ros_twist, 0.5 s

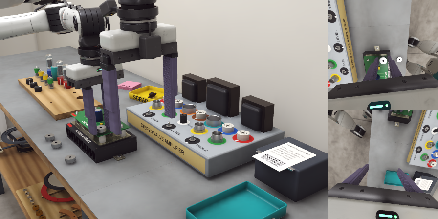R 528 -200 1017, 0 0 -100, 90 43 0, 108. L 440 34 907, 0 0 -100, -86 -51 0, 35. Camera 467 -850 1288, 14 92 -36, 99 -16 -3

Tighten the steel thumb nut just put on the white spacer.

right_twist: {linear: {x: 0.000, y: 0.000, z: 0.000}, angular: {x: 0.00, y: 0.00, z: 0.00}}
right_gripper: {position: 0.108}
left_twist: {linear: {x: 0.000, y: -0.001, z: 0.000}, angular: {x: 0.00, y: 0.00, z: 1.52}}
left_gripper: {position: 0.035}
